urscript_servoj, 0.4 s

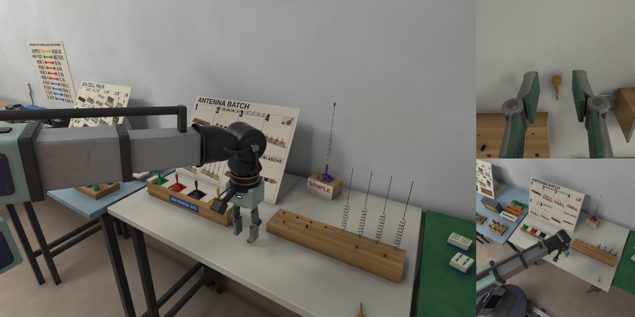R joints -61 84 101 102 0 -84 -30, 376 574 48, 0 0 -100, -100 -1 0, 33. Torso joints 652. Base. Camera 665 128 476, -52 75 -41, 83 56 -2
servoj([-1.0561, 1.4705, 0.101, 0.102, -0.0040, -1.4679, -0.5242])
rq_move(168)
set_torso([0.652])
set_base([0.000, 0.000, 0.0000])

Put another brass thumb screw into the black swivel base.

servoj([-1.0654, 1.4508, 0.107, 0.108, -0.0037, -1.4484, -0.5050])
rq_move(189)
